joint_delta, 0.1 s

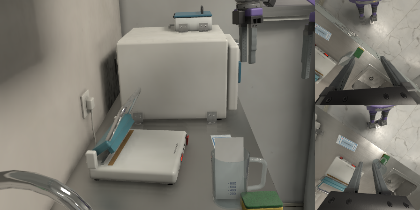R joints 24 -1 52 8 83 -7, 341 -299 348, 3 7 -100, 30 95 8, 28. L joints -29 27 37 -4 83 30, 411 -42 355, 0 0 -100, 0 100 0, 80. Torso joints 289. Camera 1170 300 577, -59 -73 -34, -76 64 -5

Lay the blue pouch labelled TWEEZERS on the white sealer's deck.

R467521554515484605500
